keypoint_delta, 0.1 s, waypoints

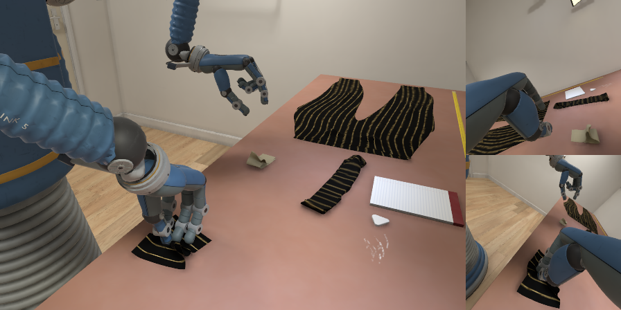R -139 495 588, -3 100 0, 43 2 90, 0, tips 25 63 198, 37 78 199, 8 76 197, -22 80 194. L 68 356 1055, 51 83 -25, -83 54 12, 25, tips 26 -39 198, 28 -110 200, 11 -70 120, -19 -65 107. Camera 521, 0 46 89, 100 0 0

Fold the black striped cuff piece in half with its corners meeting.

R500504500499501498503501506t504529490i499486494m500497499r500500500 L500500499504497500496502501t500500500i500500500m500500500r500500500
